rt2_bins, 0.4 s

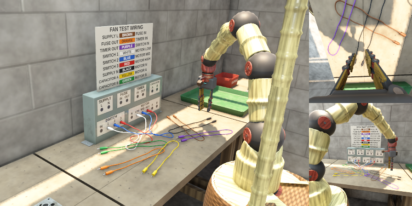R 479 -471 110, 1 -6 -100, 100 0 1, 34. Base. Camera -177 928 681, 55 -76 -35, -80 -60 4

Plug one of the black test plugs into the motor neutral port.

0 108 90 114 130 129 95 190 128 128 128
